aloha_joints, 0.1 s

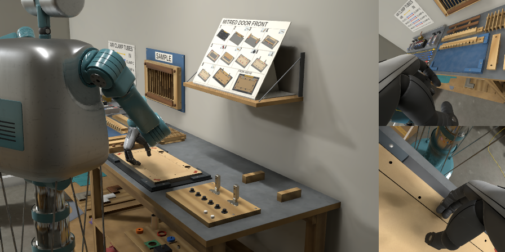R joints 40 11 -53 87 41 -102 -96, 423 -88 37, 45 -28 -85, -72 45 -53, 40, tips 15 19 125, 21 74 125, 4 74 125. L joints 23 80 -2 136 62 -93 62, 382 382 316, 0 0 -100, -94 -34 0, 21, tips 16 -22 106, 17 -72 108, 7 -44 74. Torso joints 421. Base. Camera -1090 -1182 656, 84 49 -25, 50 -87 0
[0.408, 1.402, -0.043, 2.367, 1.089, -1.628, 1.081, 0.22, 0.016, -0.022, 0.106, 0.017, -0.072, 0.108, 0.007, -0.044, 0.074, 0.697, 0.189, -0.917, 1.512, 0.710, -1.781, -1.670, 0.42, 0.015, 0.019, 0.125, 0.021, 0.074, 0.125, 0.004, 0.074, 0.125, 0.421, 0.000, 0.000, 0.000]

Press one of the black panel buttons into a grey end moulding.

[0.409, 1.402, -0.045, 2.367, 1.088, -1.629, 1.081, 0.22, 0.016, -0.022, 0.106, 0.016, -0.072, 0.108, 0.007, -0.044, 0.074, 0.732, 0.208, -0.941, 1.544, 0.758, -1.797, -1.633, 0.42, 0.015, 0.019, 0.125, 0.022, 0.074, 0.125, 0.004, 0.074, 0.125, 0.421, 0.000, 0.000, 0.000]
